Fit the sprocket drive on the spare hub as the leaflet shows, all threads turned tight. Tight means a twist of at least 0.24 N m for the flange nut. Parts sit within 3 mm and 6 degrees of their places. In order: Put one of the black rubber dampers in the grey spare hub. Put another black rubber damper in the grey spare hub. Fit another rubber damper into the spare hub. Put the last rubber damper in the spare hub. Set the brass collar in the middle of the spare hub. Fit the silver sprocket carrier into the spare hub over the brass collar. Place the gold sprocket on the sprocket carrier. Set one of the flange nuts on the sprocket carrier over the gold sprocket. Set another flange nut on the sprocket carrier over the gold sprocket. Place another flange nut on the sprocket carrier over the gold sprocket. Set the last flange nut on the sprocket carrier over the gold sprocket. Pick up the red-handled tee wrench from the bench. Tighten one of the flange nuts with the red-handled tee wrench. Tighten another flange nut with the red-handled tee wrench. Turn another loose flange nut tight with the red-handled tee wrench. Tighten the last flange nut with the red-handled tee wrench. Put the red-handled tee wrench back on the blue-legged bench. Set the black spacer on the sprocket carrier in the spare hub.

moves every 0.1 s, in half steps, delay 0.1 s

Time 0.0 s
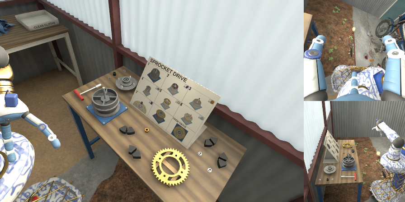C546 R426602293535561429410501456142t500418647i571541647m429541647e334579376

hold
R500498500t500506500i495497500m505497500
R500496500t500512500i490494500m510494500
Ri490494500m510494500
Rt500509499i491495499m509495499
Rt500506500i491495500m509495500
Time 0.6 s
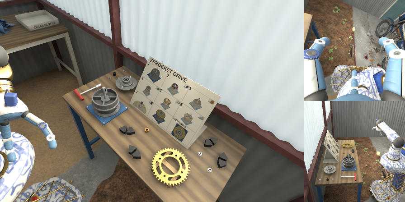C546 R425601293535561429410501456125t500429647i561535647m439535647e334579376

Rt500506500i490495500m510495500
Rt500506500i490494500m510494500
Rt500507500i490494500m510494500
Rt500507500i490494500m510494500
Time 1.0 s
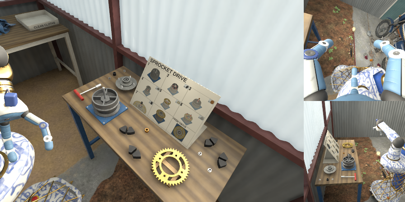C546 R426601293535561429410501456102t500437647i550529647m450529647e334579376

Rt500508500i490494500m510494500
R500494500t500508500i490494500m510494500
R500482500t500509500i491495500m509495500e500482500
R500466500t500509500i496497500m504497500e500464500
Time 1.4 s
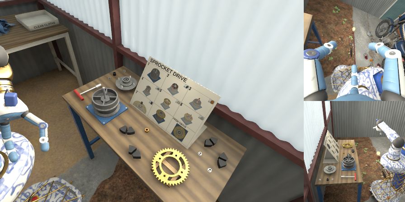C546 R426600293535561429410501456079t500447647i538522647m462522647e334578376

R500454498t500509500i497498500m503498500e500454500
R500446500t500503500e502454498
R500450500t500503500i493496499m507496499e502456498
R500458500i499500500m501500500e500458500
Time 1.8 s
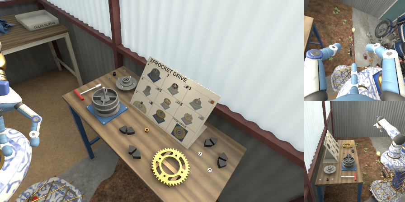C546 R426590293535561429410501456067t500455647i535520647m465520647e334568376

R500464500t500505500e500460502
R500474500t500505500e500466502
Rt500503499i497498499m503498499
Rt500502500i501500500m499500500
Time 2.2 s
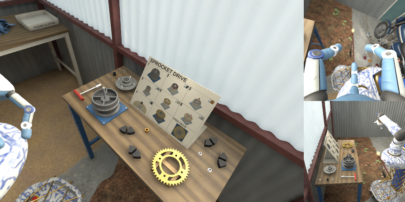C546 R425583293535561429410501456063t500460647i533519647m467519647e334562376

Ri501500500m499500500
hold
hold
hold
R504496503502496500500
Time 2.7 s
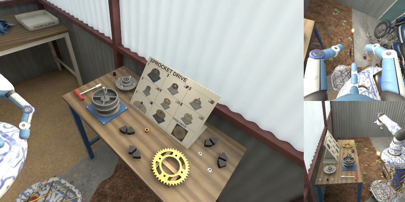C546 R425584293535561429410501456062t500461647i534519647m466519647e334562376

R507492507504490499500
R510486512507484497500
R516480517511478496500e464462458
R521474521513472494500e457450441
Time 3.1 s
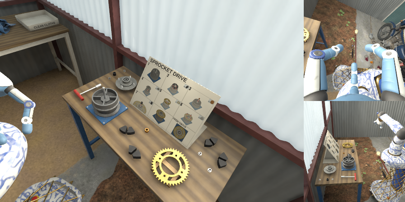C546 R428581296544564437415505447062t500461647i534519647m466519647e329557371

R525472524517466493500e453444426
R529470525519460493500e457440412
R535472524519456495500e466434396
R541478523519456497500e478432383
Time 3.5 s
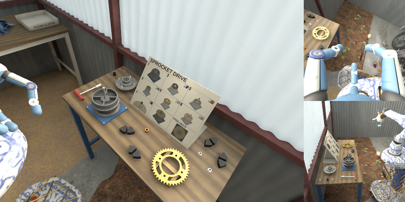C546 R435575302561569460434517427062t500461647i534519647m466519647e320544352

R549486522521456497500e495430374
R555498521520456499500e514434371
R563512522518456503500e536438372
R569528527516460504500e559446382
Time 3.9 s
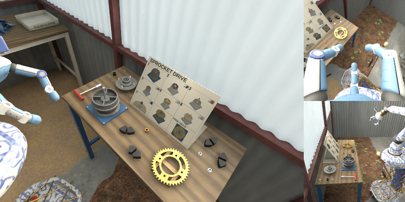C546 R447575308568573492460528413062t500461647i534519647m466519647e323530325

R572544531511462506500e577454396
R571560537505462509500e592464415
R568572543498466510500e604472439
R565584549495468509500e609480462
